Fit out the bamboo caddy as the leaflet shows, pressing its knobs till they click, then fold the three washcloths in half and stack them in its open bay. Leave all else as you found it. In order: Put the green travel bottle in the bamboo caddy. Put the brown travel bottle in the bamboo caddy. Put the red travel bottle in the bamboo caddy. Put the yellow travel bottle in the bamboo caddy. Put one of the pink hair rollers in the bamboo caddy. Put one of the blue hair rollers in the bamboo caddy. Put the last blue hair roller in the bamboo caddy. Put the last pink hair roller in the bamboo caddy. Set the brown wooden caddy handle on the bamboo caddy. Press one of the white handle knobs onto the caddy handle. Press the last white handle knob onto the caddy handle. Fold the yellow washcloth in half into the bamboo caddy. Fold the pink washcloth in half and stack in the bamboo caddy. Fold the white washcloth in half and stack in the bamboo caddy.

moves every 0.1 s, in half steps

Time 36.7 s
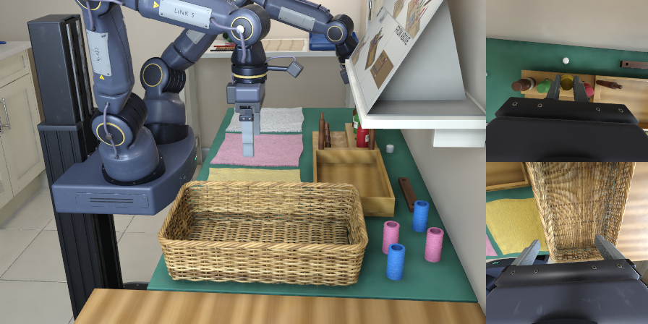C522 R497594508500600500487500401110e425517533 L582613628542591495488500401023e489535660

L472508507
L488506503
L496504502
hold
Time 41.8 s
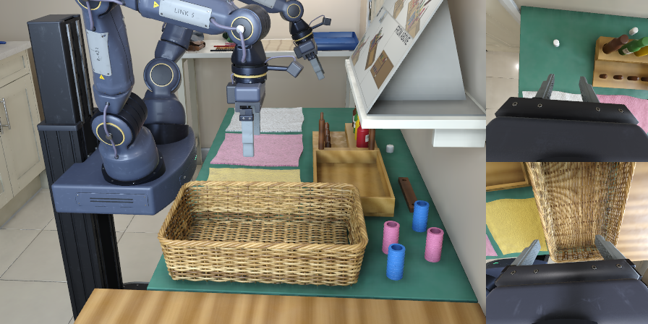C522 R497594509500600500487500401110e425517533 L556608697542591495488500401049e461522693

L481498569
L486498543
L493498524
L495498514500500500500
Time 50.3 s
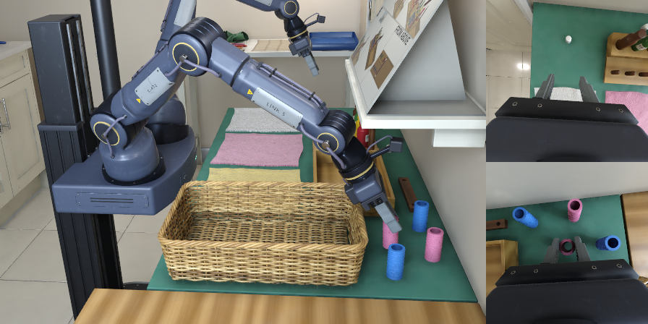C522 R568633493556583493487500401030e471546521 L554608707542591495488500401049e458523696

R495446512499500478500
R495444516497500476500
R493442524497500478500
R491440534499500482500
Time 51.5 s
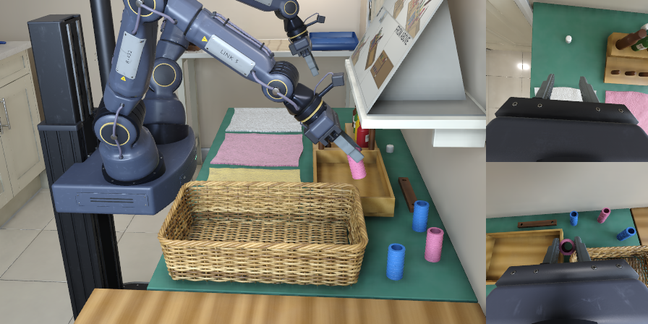C522 R551609528570571495493500400030e447521538 L554608707542591495488500401049e459523696

R444504588502494508500
R446504588500494508500
R452504592500492508500
R462504594500492510500
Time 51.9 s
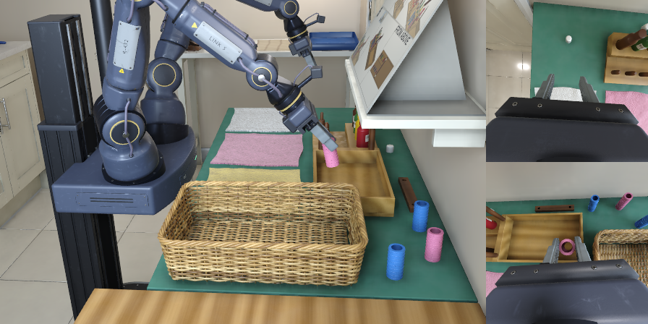C522 R542610545567575498497500400030e443517547 L554608707542591495488500401049e459523696

R468508601500492510500
R474508601500490510500
R474506599500490510500
R474506599500490510500
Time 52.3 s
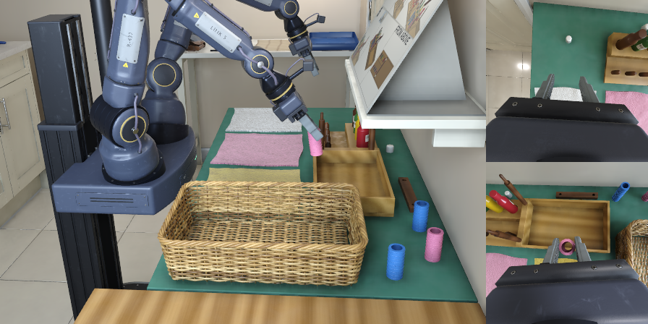C522 R537611567561579502504499400030e441515559 L554608707542591495488500401049e459523696

R474508599500490508500 L498498500
R474508599500490508500
R474506601502490508500
R478506599502492508500
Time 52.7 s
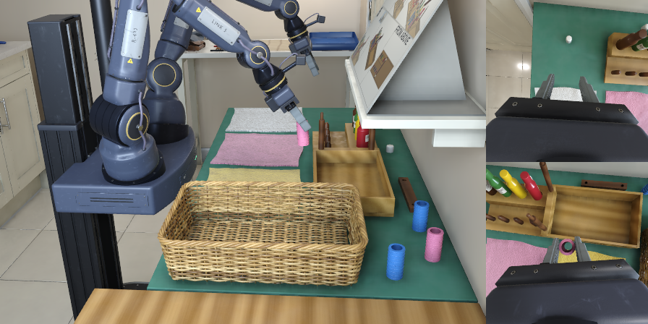C522 R532613588556583506511500401030e440515571 L554608707542591495488500401049e459523696

R486506597500492508500
R496506600500492506500
R510506601500492504500
R518506599500494502500
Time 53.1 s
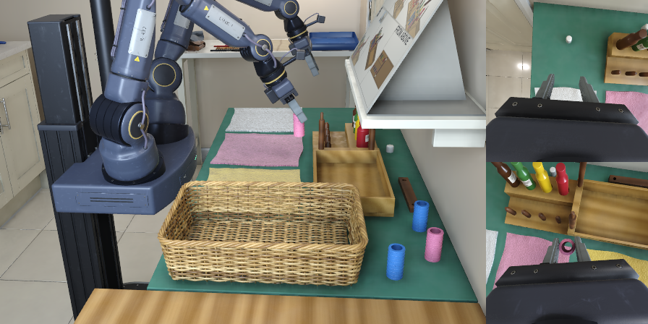C522 R533615610552585508516500401030e442517583 L554608707542591495488500401049e459523696

R520506597500494502500e521526567
R520506597500494502500
R520506597500494502500
R520506595500494502500
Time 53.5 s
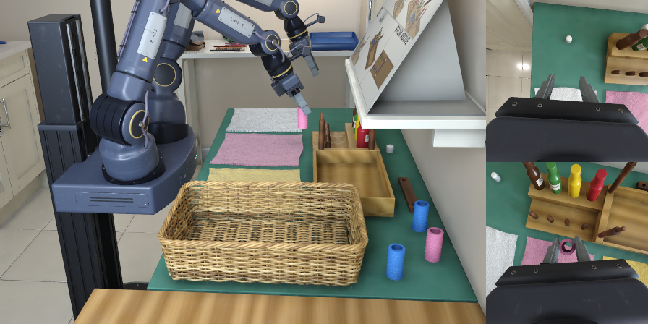C522 R538617631549586509520499402030e447523597 L554608707542591495488500401049e459523696

R526504587500494500500
R535506578502496500500
R543508568
R548506556
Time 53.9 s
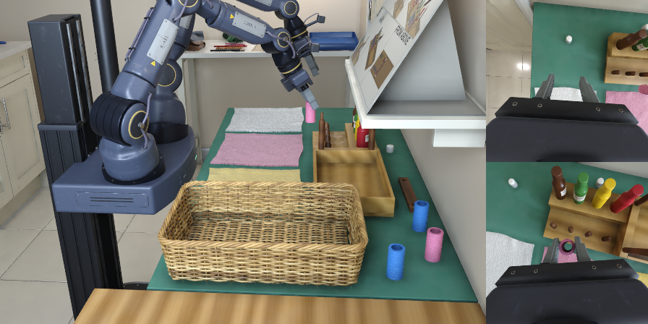C522 R546618648549587511522500402030e454532607 L554608707542591495488500401049e459523696

R552506552
R552508552
R546510546
R535510534
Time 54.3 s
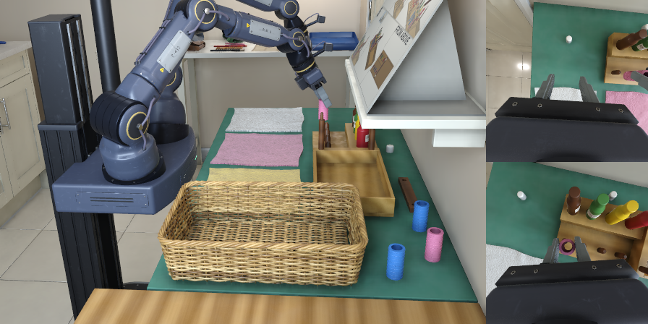C522 R557621658549587511522500402030e464544613 L554608707542591495488500401049e459523696

R521508521
R510506508
R502502502
R500498500
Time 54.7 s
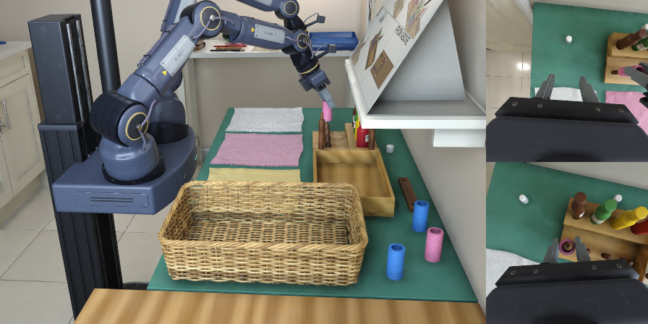C522 R559622660549587511522500402030e467548614 L554608707542591495488500401049e459523696

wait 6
R498498496
hold
R498498498
hold
hold
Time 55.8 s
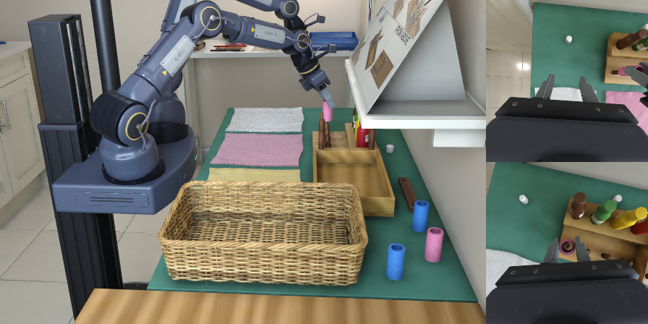C522 R560622660549587511522500402030e467548614 L554608707542591495488500401049e459523696

R496500498
R496502498
R496508500
R496512500
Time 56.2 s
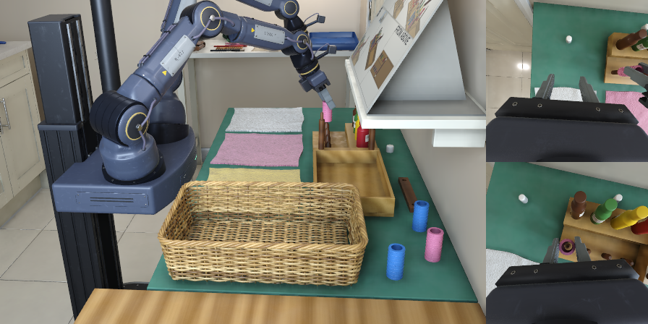C522 R559623660549587511522500402030e467548615 L554608707542591495488500401049e459523696

R496516500
R496518498
R498522498
R498524498
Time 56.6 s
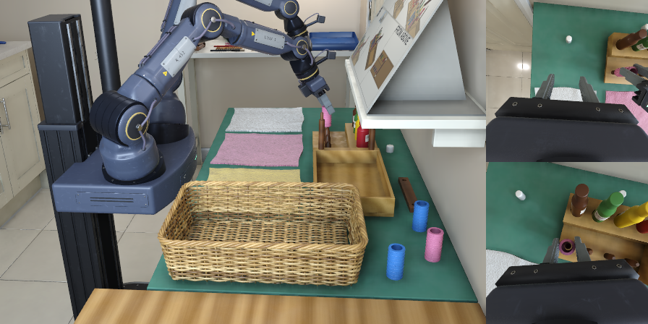C522 R559627660549587511522500402030e467550616 L554608707542591495488500401049e459523696

R498524498
R498524498
R498522498
R498516498
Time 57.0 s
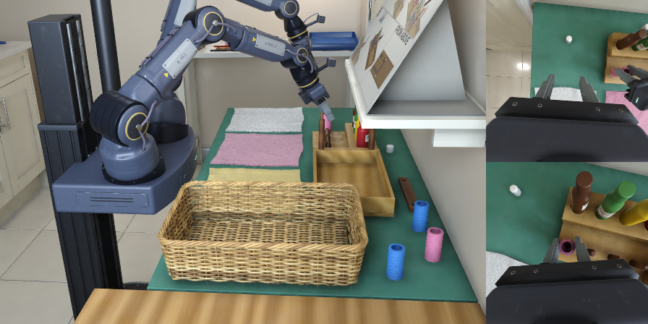C522 R559633661549587511522500402030e468552617 L554608707542591495488500401049e459523696

hold
hold
R498498498
hold
R498498498498500500516
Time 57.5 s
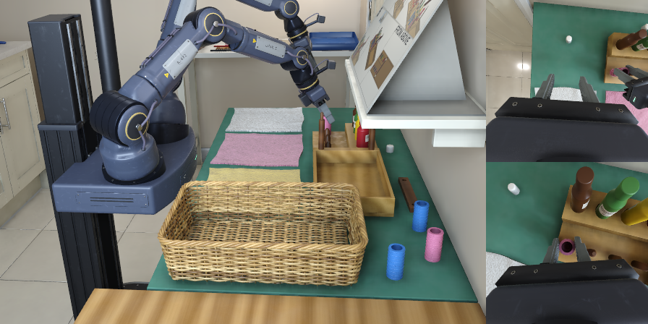C522 R559634660549587511522500402030e468552617 L554608707542591495488500401049e459523696

hold
hold
hold
hold
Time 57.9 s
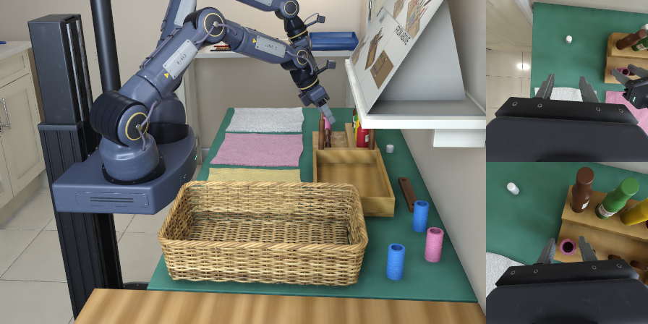C522 R559634660549587510522499402046e468553617 L554608707542591495488500401049e459523696

hold
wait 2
R492488498
R484476495
R475464487
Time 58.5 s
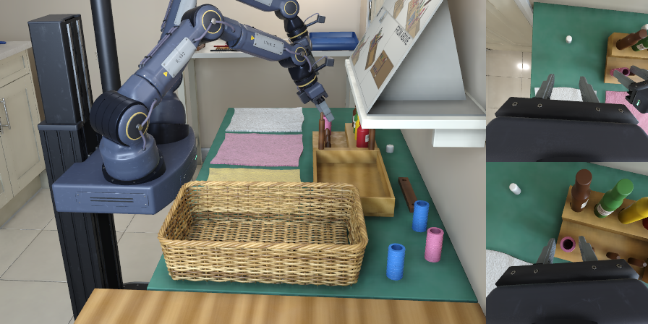C522 R557631660549587510522499402046e467551617 L554608707542591495488500401049e459523696

R463456478
R452458458
R441462439
R435466427
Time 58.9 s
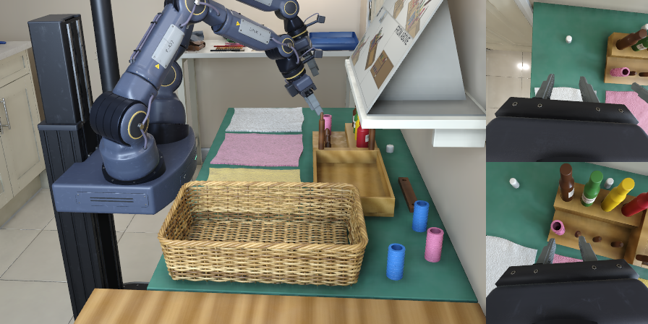C522 R546623650549587511522499403046e458538611 L554608707542591495488500401049e459523696

R437470423
R448476414500504500500
R460480402500508498500
R471484395502510498500
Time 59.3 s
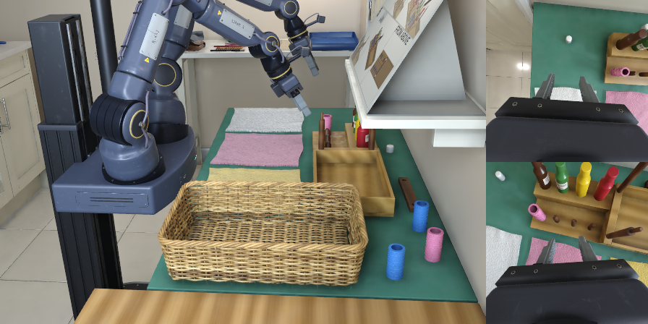C522 R536618631550586509519500402046e448525600 L554608707542591495488500401049e459523696

R475486391502512498500
R477488391500512496500
R477486393500512496500
R477486391500512496500
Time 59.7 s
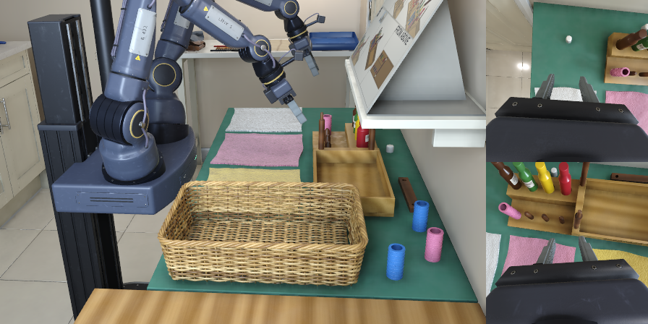C522 R532615608553584506510501401046e442518588 L554608707542591495488500401049e459523696

R481488391500512498500
R489490391500510498500
R499492390500510496500
R505494388498508496500
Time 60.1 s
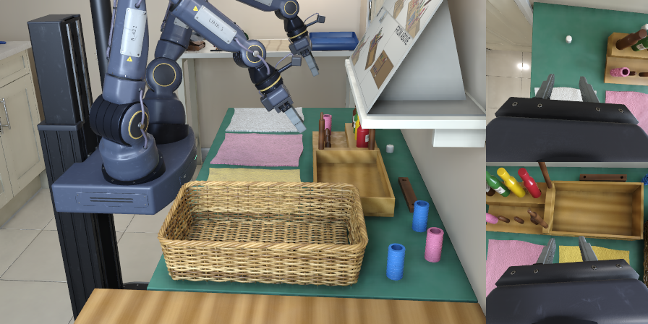C522 R530613585556583502503501400046e438514575 L554608707542591495488500401049e459523696

R505494388498508496500
R505494390500508496500
R507492390500508496500
R507494388500508498500
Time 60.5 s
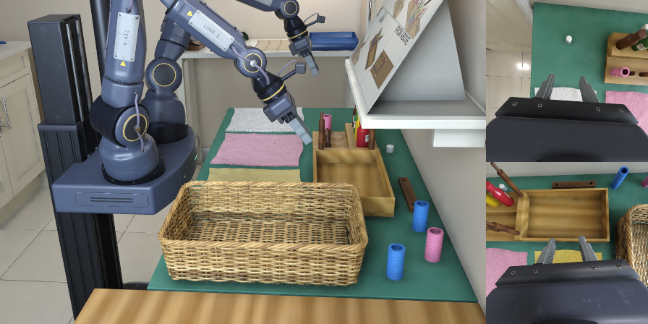C522 R532612561558582499498501400046e438514561 L554608707542591495488500401049e459523696

R507494390500506498500
R507494390498506496500
R507492388498508496500
R507494388500508496500
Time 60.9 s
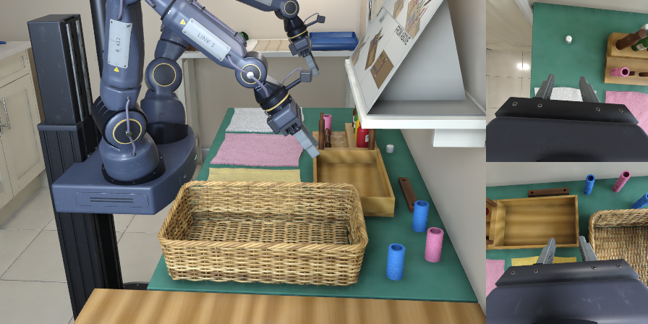C522 R533611538559580496493500400046e437515547 L554608707542591495488500401049e459523696

R507494390500508496500
R509496388500508496500
R515500395500506496500
R525508397
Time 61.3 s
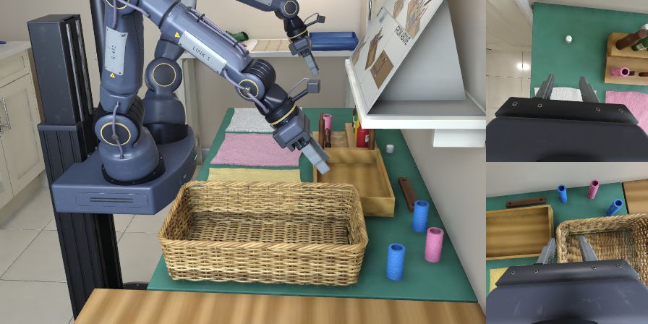C522 R536611515561579493488501401046e438519536 L554608707542591495488500401049e459523696

R532514401498502498503
R534518405498500498500
R536518404500500496500e546540456
R538518406e544542456
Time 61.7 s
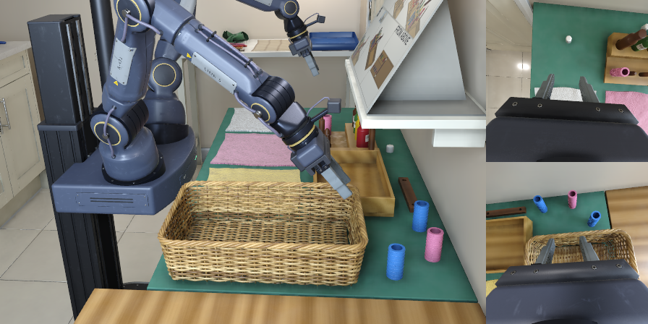C522 R544615494562578493488501401049e446526526 L554608707542591495488500401049e459523696

R538518408e544548456
R538520408498500498500
R536522419
R535528439500502502500
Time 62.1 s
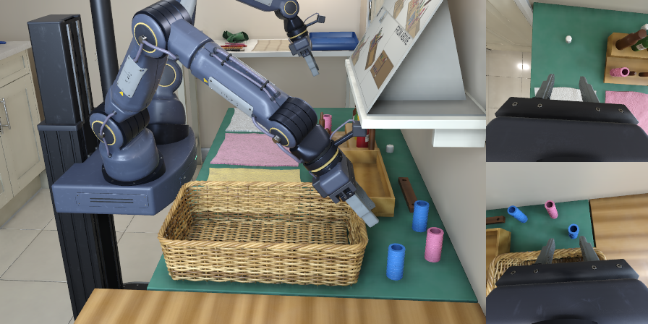C522 R553620475563578493488501401049e456537517 L554608707542591495488500401049e459523696

R533536467500502506500
R535542484500500508500
R532540491502500510500
R524534493500500508500
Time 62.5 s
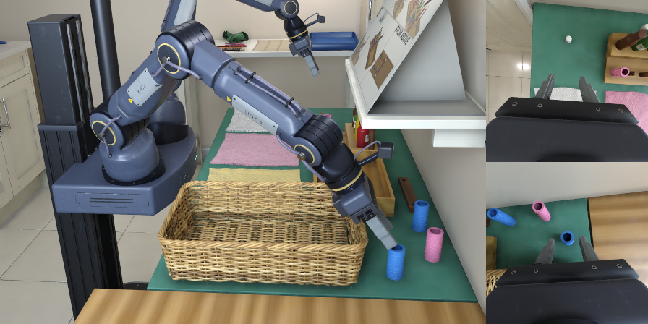C522 R560629471557582494488501401049e466547515 L554608707542591495488500401049e459523696

R518524497500500506500
R506510498
hold
hold
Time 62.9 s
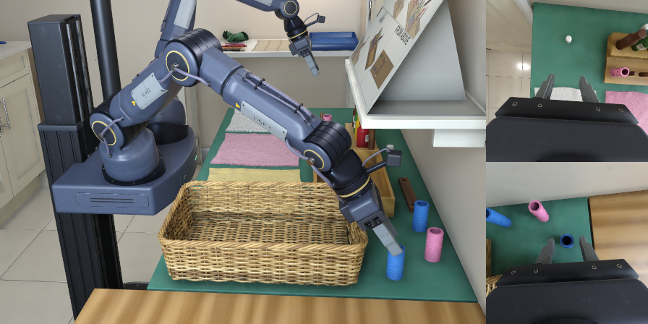C522 R562631471556583494488501401049e470550515 L554608707542591495488500401049e458523696

hold
hold
hold
R500498502
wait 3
R500504500500500502500
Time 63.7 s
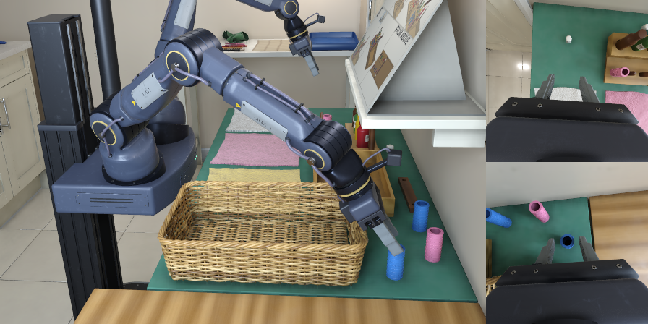C522 R562631471556583494488501401049e470550515 L554608707542591495488500401049e459523696

R504512500500500504500
R510518500500500506500
R512522499500500508500
R508520498500500508500
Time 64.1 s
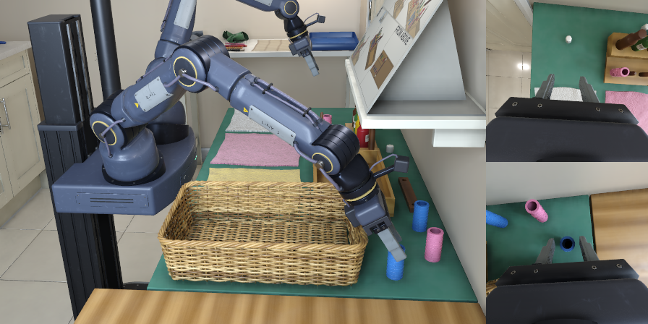C522 R564635471552585494488500401049e474555516 L554608707542591495488500401049e459523696

R506514498500500506500
hold
hold
R498498502
hold
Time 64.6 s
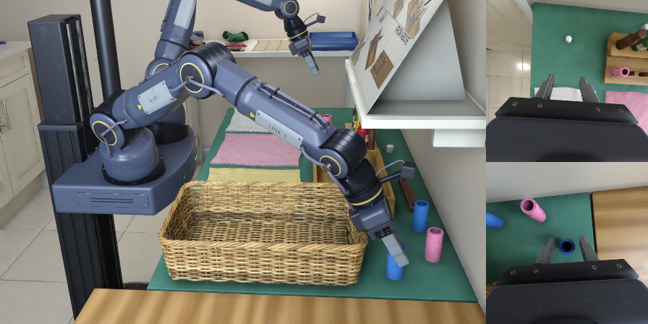C522 R565637471549587494488500401049e476557516 L554608707542591495488500401049e458523696

hold
hold
R498498500500500500496
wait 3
R498498500500500500496
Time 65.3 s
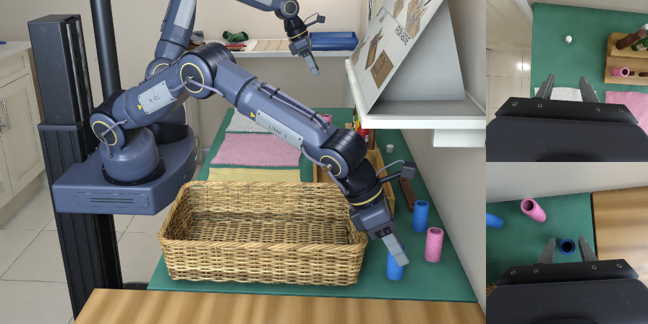C522 R565637471549587494488500401041e476557516 L554608707542591495488500401049e458523696

hold
R498498502500500500496
hold
R498498500500500500496
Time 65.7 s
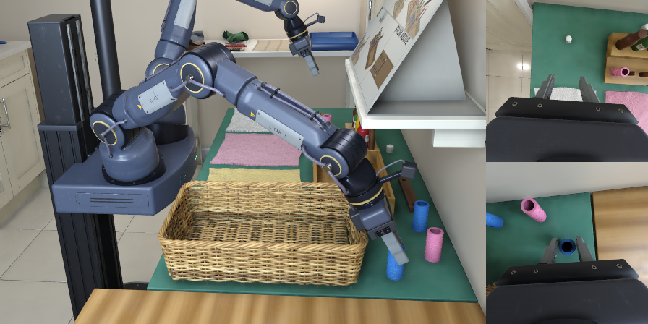C522 R565637471549587494488500401033e476557516 L554608707542591495488500401049e458523696

hold
R498498500500500500496
R498498502
R498498502500500500496
hold
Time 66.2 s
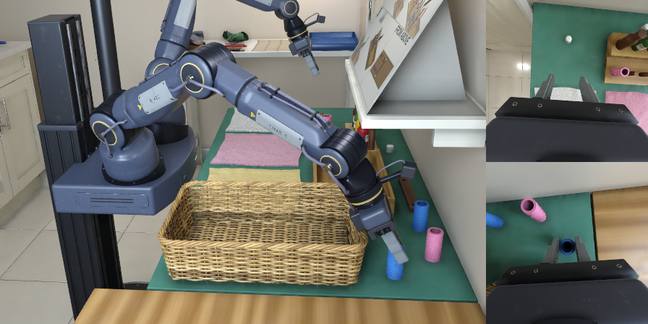C522 R565637471549587494488500401030e476557516 L554608707542591495488500401049e458523696

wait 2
R498490500500500496500
R496482500500500492500
R494466504499500486500
R496454506497500480500
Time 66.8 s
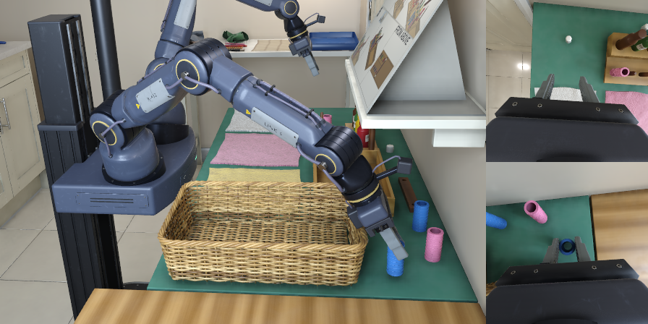C522 R565634471554584494488500401030e473554515 L554608707542591495488500401049e458523696

R496442508497500476500
R493440512497500476500
R491436520499500478500
R489434528499500482500
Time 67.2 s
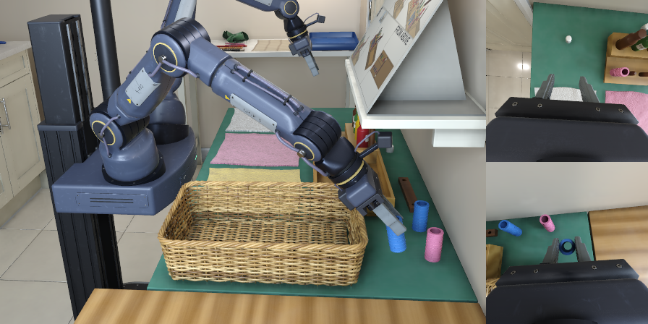C522 R564622474567573492488500401030e463544514 L554608707542591495488500401049e458523696

R486432535499500486500
R482436545498500490500
R471452559500500496500
R461470572502500502500
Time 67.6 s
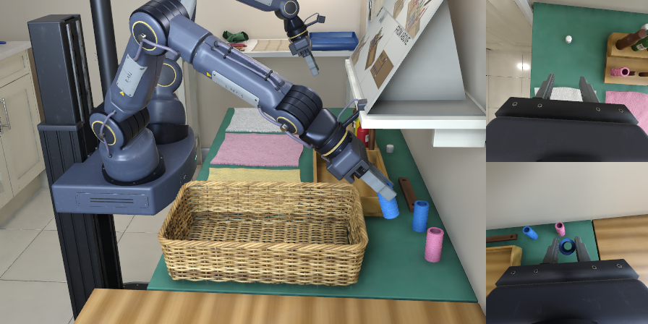C522 R560609483573568491488500401030e453534519 L554608707542591495488500401049e459523696

R452486582502500506500
R446496588500500508500
R444498588502500508500
R444498590502498508500
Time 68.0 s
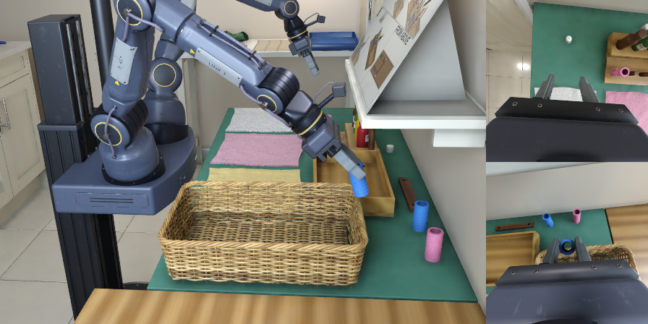C522 R549607502570571491487500401030e445524529 L554608707542591495488500401049e459523696

R450502594502498510500
R458504598502498510500
R469506603500496508500
R475506607500494508500
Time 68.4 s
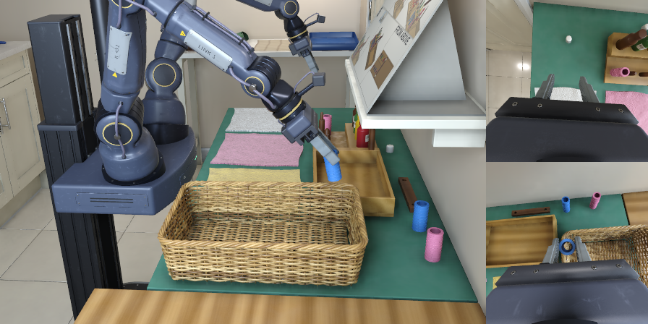C522 R541608522565575493489500401030e440518539 L554608707542591495488500401049e459523696

R479508611502494508500
R481508607502494508500e503486568
R479508611500494506500e503486574
R479506611500494506500e499490572
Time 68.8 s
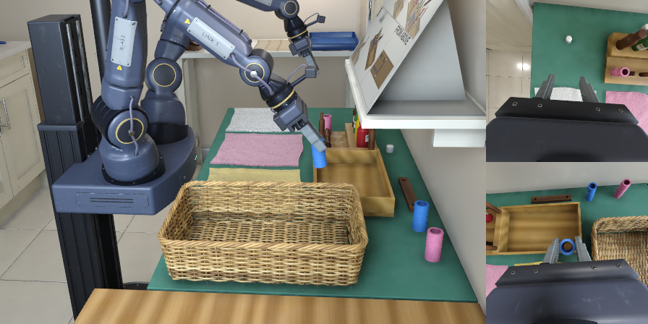C522 R537610546561579496493500400030e439515554 L554608707542591495488500401049e459523696

R479506609500494506500
R479508609502494508500
R479508607502494508500
R479508607502494506500
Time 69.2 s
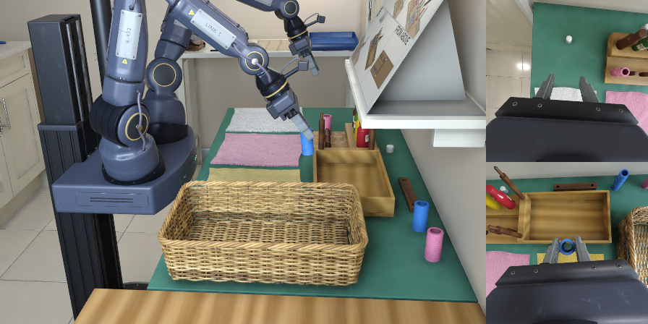C522 R533612569557582498497500400030e438514568 L554608707542591495488500401049e459523696

R479508609500494506500
R483508607500494508500
R493508608502494506500
R503508602502494504500
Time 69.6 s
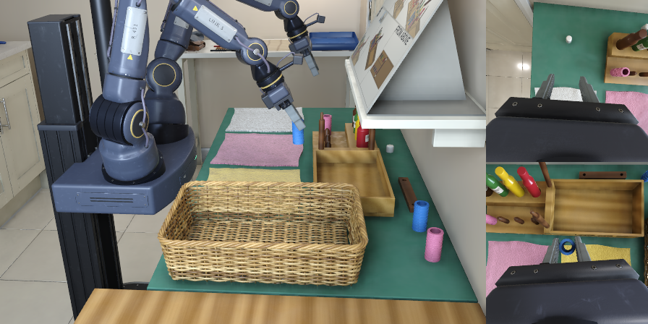C522 R530614592553585500501500400030e438516583 L554608707542591495488500401049e459523696

R511508603502496504500
R516508601500496504500
R518508601500496504500
R520508595
